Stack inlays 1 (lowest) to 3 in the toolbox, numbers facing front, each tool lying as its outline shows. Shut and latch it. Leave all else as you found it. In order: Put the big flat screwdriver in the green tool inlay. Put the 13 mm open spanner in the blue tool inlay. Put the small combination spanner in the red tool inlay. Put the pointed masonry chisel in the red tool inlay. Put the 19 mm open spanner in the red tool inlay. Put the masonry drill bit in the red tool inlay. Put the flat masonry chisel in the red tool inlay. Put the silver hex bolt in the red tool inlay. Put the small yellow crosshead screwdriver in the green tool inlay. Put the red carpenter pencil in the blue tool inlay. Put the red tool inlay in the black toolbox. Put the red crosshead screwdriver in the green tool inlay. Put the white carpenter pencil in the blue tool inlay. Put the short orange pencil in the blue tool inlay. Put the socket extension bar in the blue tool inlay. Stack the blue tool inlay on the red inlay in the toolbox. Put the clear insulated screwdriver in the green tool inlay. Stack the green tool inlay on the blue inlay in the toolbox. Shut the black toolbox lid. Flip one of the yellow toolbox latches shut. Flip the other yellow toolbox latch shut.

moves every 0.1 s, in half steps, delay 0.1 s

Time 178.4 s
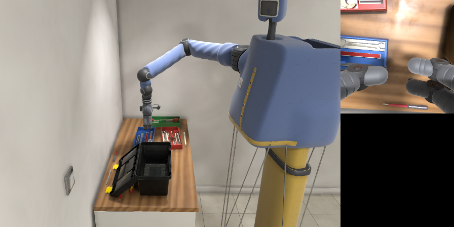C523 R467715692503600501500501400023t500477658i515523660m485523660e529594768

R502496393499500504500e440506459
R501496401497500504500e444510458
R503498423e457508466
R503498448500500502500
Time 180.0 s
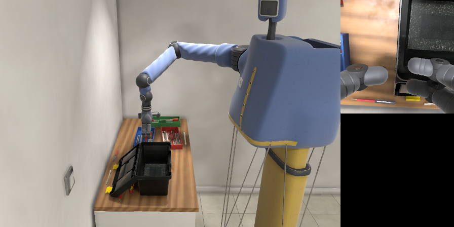C523 R466716668501600500500500400023t500477658i515523660m485523660e513596757

R502512498
R502528498
R505534497
R505534497
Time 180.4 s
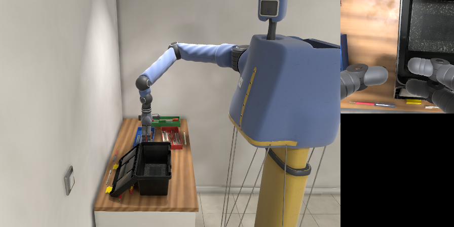C523 R466721668501600500500500400023t500477658i515523660m485523660e513599756

R504536499
R504534499
R504530499
R504526501
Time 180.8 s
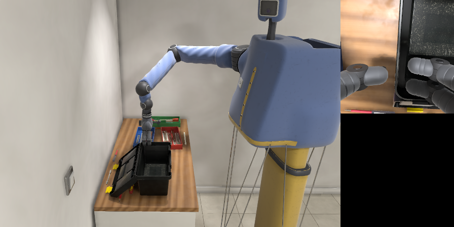C523 R467729668501600500500500400023t500477658i515523660m485523660e512603755

R504514499
hold
R502496498
Rt500504500i500495499m500496500
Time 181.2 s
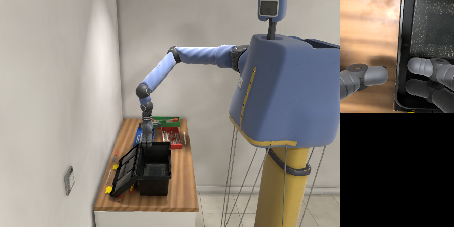C523 R467731668501600500500500400023t500477658i515523660m485523660e512604755

Rt500505500
Ri500499499m500500501
Rt500503500
Rt500503500i500501500m500502500
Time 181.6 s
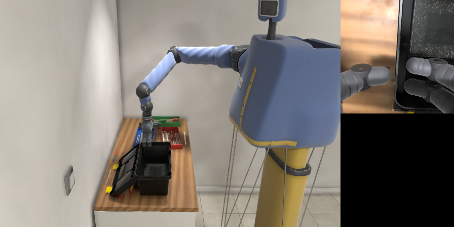C523 R467731668500600500500500400017t500481658i515521660m485521660e512604755

R502498498
Rt500503500
Rt500503500
hold
Rt500502500
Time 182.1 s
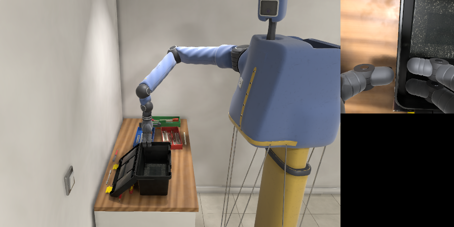C523 R467732668501600500500500400014t500485658i515522660m485523660e512604755

Rt500502500
Rt500502500
Rt500499499i500498499m500498499
Rt500503497i500494498m500494498
Rt500509493i500490495m500490495
Rt500513492i500487494m500488495
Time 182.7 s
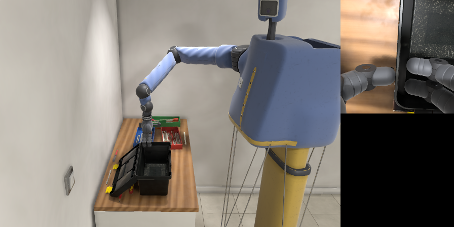C523 R467732668501600500500500400011t500487657i515520660m485521659e512604755

R502496502
R503496517i500487494m500488495e512492512
R504496535e523486522
R506496548m500487494
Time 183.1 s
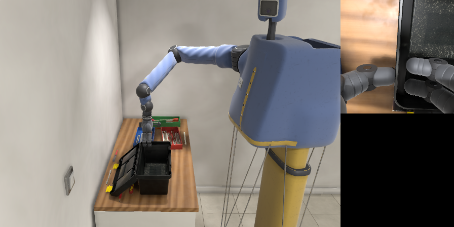C523 R467732671500600500500500400010t500488657i515520660m485520660e515602757

R505496552
R503494551
R504494549
R504496549
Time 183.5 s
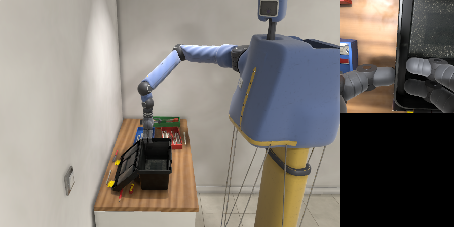C523 R468732682501600499500499400010t500488657i515520660m485520660e521601762

R503496551
R505496554
R505496554
R505496543
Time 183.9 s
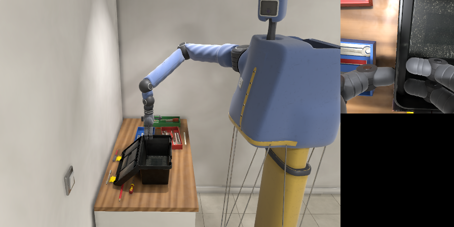C523 R468732695501600499500499400010t500488657i515520660m485520660e531600769

R505496533t500509494i500490495m500490495
R503496517t500503498i500496498m500497498
R501496504t500499500i500501500m500501500
Rt500498500i500502500m500502500
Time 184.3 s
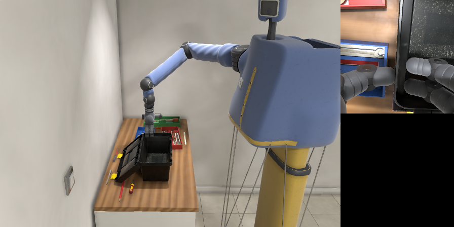C523 R468732700501600499500499400011t500487658i515521660m485521660e534599771

Rt500497500i500503500m500503500
Ri500502500m500502500
Ri500499500m500499500
Rt500495501m500497500
Rt500495501i500498500
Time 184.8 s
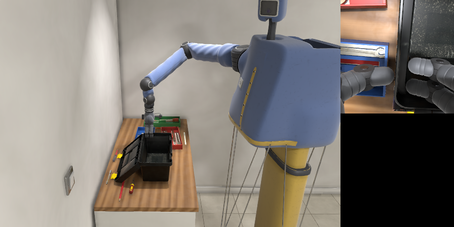C523 R468732700501600500500500400016t500484657i515522660m485522660e534599771

Rt500495501m500499500
hold
hold
R502476498e502486502
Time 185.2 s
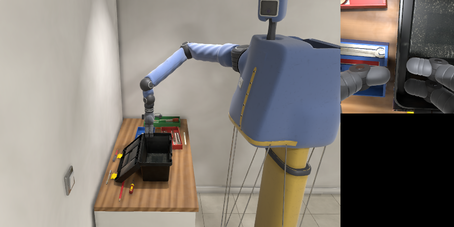C523 R468731700501600500500500400019t500479659i515521660m485521660e534599771

R502450498t500496500i500504500m500504500
R502422498t500487500i500512500m500512500
R505406497t500483506i500518508m500518508
R503396496t500485508m500514508
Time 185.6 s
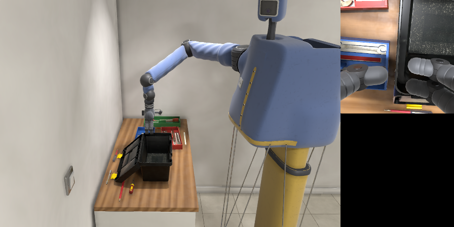C523 R468719700500600500500500400034t500471659i515528661m485528660e537594773

R499396494500498498500i500509507m500509507
R499400480501490496500m500504503e490472496
R497408459501484494500t500499501e472472485
R492430430501474492500t500498501
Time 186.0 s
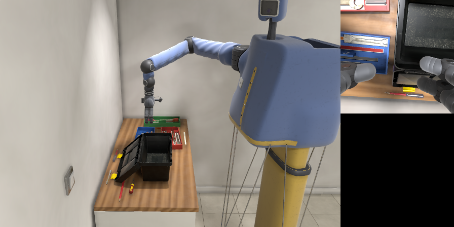C523 R468697697501600500505500400059t500459667i515540669m485540669e536588773

R489458407504464489500t500500499e406464444
R489480397504460489500t500500499e393444425
R489490395504460489500t500500501e393434415
R493494397504460489500t500499501e399452412
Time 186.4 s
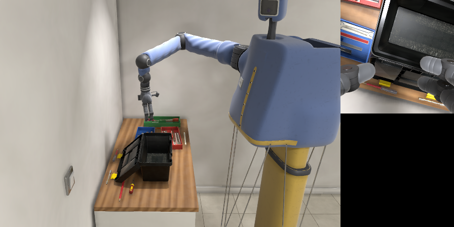C523 R466690677508600503532500405059t500459667i515540669m485541669e514577757

R493494397504460490500e403470402
R493500395506458491500
R490496393506458491500
R492496393508460491500
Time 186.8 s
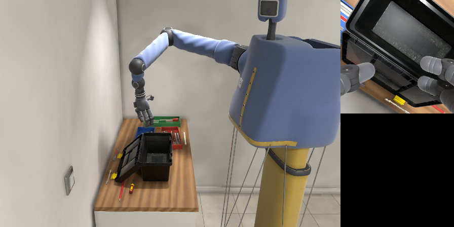C523 R464689657513599509557501418060t500458668i515540669m485541669e497572740

R492498393508458491500e420482375
R493500395507460493500e429472368
R493498397509460495500e439472370
R495496400509460495500e448474365
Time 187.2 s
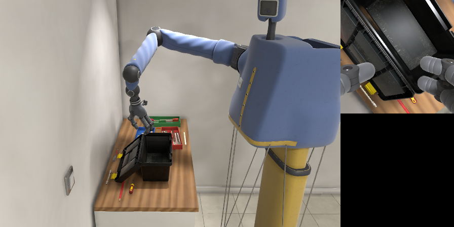C523 R461690631515597521582500443060t500458668i515540669m485541669e476566704

R495496398509460495500e455476358
R493498397509460497500e464476354
R493498395511460498500e472476351
R495498398511460498500e482478355
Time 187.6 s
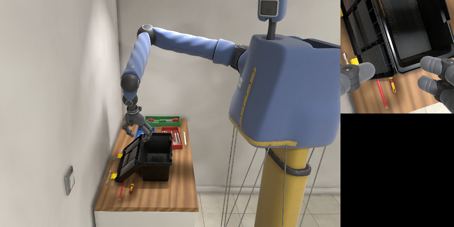C523 R458690609510594532596500471060t500458668i515540669m485541669e468559671

R494496402510462500500e491480363
R495496422508470501500e501474387
R499498445506478501500e509464412
R501498472502488500500e508476442
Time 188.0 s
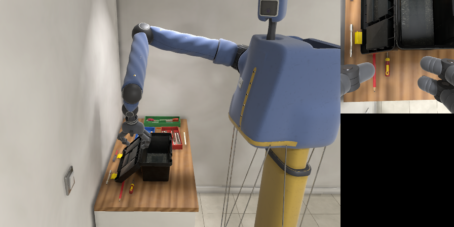C523 R457689590502591540600500497060t500458668i515540669m485541669e468553644

R502496490500496502500
hold
hold
R497502495498514500500t500501499i500499498m500498498e501498492
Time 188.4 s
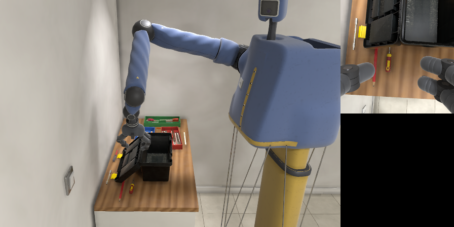C523 R456689588500591541600500500060t500458668i515540669m485541669e468551642

R495508495496528499500t500507493i500490491m500490491e504488487
R491512494494542501500t500512491i500489491m500488491e505484493
R487516494491554503500i500490494m500490494e498506514
R487520496491560503500i500492498m500492498
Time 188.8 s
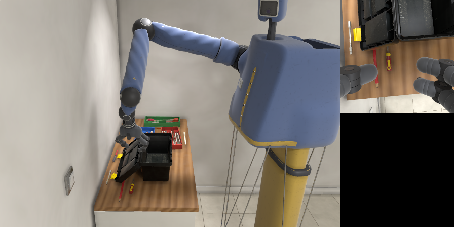C523 R454692587509593537597501475041t500467660i515531661m485530661e469549641

R484522497491560503500t500502499
R484520497491562505500t500502500i500495500m500495500
R487520496493562505500t500503500i500495500m500495500
R489520494493560505500t500505500i500495500m500495500e493548556
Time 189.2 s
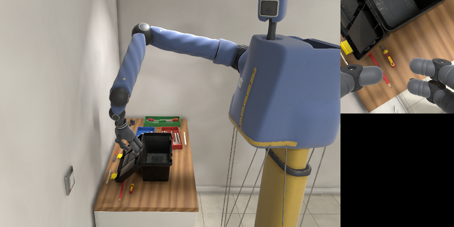C523 R451697586521595524574500433030t500471658i515524660m485523660e466560654

R489520494495560507500t500506500m500497500e496542558
R487520494494562509500e498548562
R487520496494562509500t500504500e499548563
R489520496497562508500t500499500i500499500m500499500
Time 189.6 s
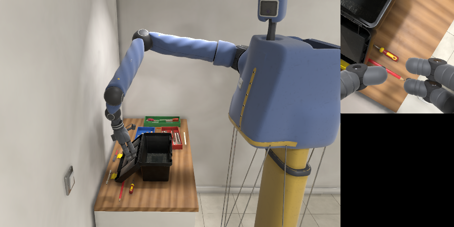C523 R448703585524597510535501406020t500477658i515520660m485520660e465569667

R489522494497562508500t500502499i500497499m500497499
R489522494499562508500t500501500i500499500m500499500
R489520494501562508500i500501500m500501500e504540539
R489520492500560510500e505534531
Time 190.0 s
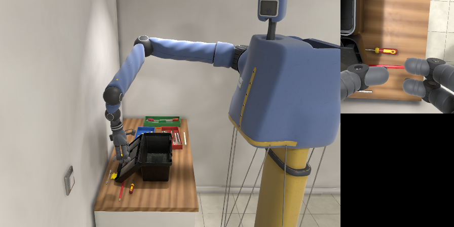C523 R444708584520598498488501401017t500478658i515518660m485518660e466578676

R489520494500560510500
R491520494503562509500
R491520494503562507500
R489520492505562507500e501532504
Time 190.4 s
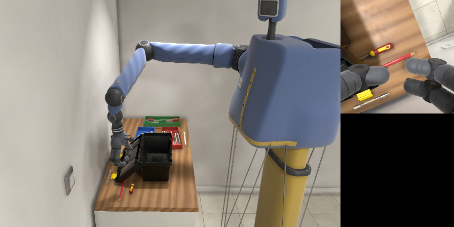C523 R441713583511599493443501418018t500479658i515519660m485520660e467587682

R489522492505562507500e497532495
R488520490505560507500e499532494
R489522492507560505500e498530486
R489530492508562503500
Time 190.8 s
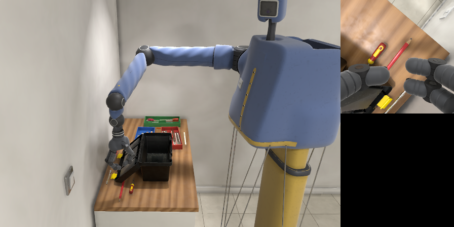C523 R438718581504600494415500448019t500479658i515520660m485520660e467591681

R489544492508560503500e500562478
R491568494508548503500
R495590495506536503500
R499596496502520502500
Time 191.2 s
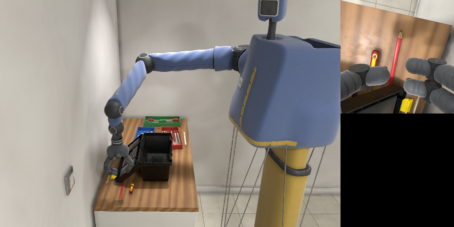C523 R435732580501600499400501492019t500479658i515520660m485520660e467607674

R500590498502506502500e506558477
R502566498e504540478
R504542499500500502500e504528490
R504520501
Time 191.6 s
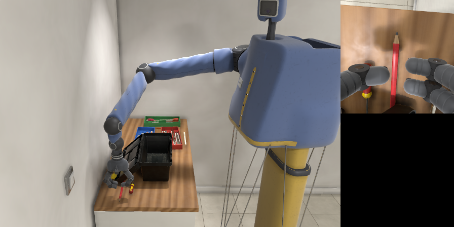C523 R434748580501600500400501499019t500479658i515520660m485520660e468615670

hold
R500496498
hold
R502502498
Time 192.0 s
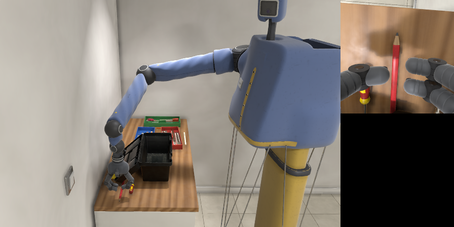C523 R434751580500600500400500499019t500479658i515520660m485520660e468617670

R504520499
R504538499500498500500
R504542499
R505536497
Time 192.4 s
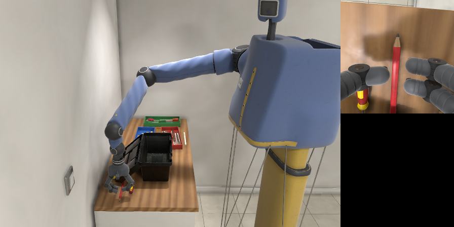C523 R435756580500600500400500498019t500479658i515520660m485520660e469620669

R505528497
R504522499e503512492
R502512498
hold
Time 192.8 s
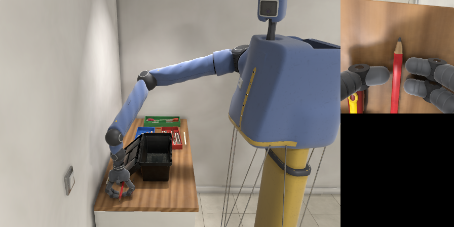C523 R435763580500600500400500498018t500479658i515519660m485519659e469624667

Rm500500501
Rt500500501
hold
R504498501i500501501
R504494501t500504501i500497501m500497501
Rt500505500i500495500m500495500
